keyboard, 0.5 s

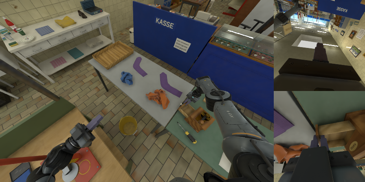R 481 821 370, -28 94 -20, 58 0 -82, 12. L -180 444 122, 64 -9 76, -76 0 64, 0. Base. Camera 877, 0 85 53, 100 0 0

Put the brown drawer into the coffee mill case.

R> d15 s16 x12
